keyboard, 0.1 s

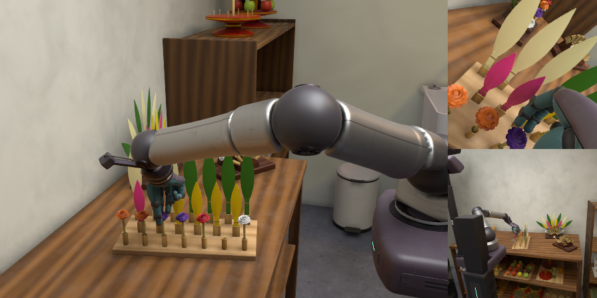R -151 510 915, 0 100 0, 9 0 100, 39, tips 15 20 124, 23 73 126, 6 74 125, -10 40 66, -21 39 60. Base. Camera 619, 0 35 94, 100 1 0

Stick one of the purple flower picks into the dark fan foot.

> x12 thumb 2 12 1 index -2 -5 1 middle -2 -5 2
